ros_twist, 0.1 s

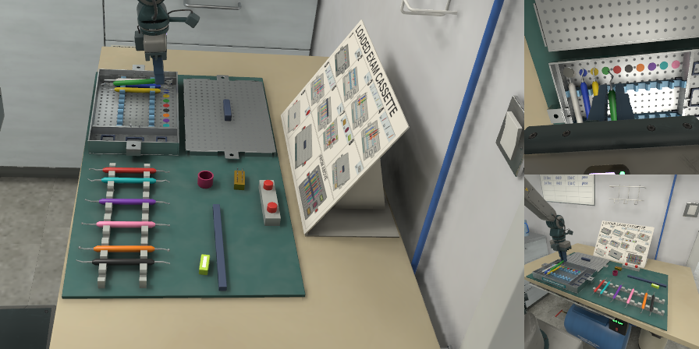R 519 242 82, 10 0 -99, -2 -100 0, 10. Base. Camera 492 -1229 949, 16 78 -61, 99 -12 10

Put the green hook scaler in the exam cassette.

twist: {linear: {x: 0.005, y: 0.015, z: -0.008}, angular: {x: 0.00, y: 0.00, z: 0.00}}
gripper: {position: 0.000}
cmd_vel: {linear: {x: 0.000, y: 0.000}, angular: {z: 0.00}}
